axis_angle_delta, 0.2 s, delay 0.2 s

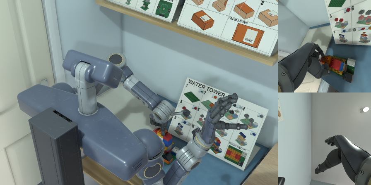R 293 -416 529, 53 -74 41, -13 41 90, 96, tips 15 -12 123, 21 106 124, 4 106 125, -13 107 122, -28 104 102. L 431 -26 135, 0 0 -100, -70 -71 0, 16, tips 17 -25 107, 18 -67 108, 6 -45 63, -10 -42 57, -22 -42 51. Base. Camera -584 -744 1229, 62 53 -58, 65 -76 1

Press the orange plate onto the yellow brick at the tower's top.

right position: 0.0 0.0 0.0; rotation: -0.99 0.11 -0.03 0.1; thumb: 0.0 0.0 0.0; index: 0.0 0.0 0.0; ring: 0.0 0.0 0.0
left position: -0.1 0.0 -1.3; rotation: 0.50 0.63 0.60 0.1; gripper: 0.1; thumb: 0.1 -1.0 -0.4; index: 0.2 1.0 -0.4; middle: 0.0 0.0 0.0; ring: 0.0 0.0 0.0; little: 0.0 0.0 0.0
base: 0.0 0.0 0.0
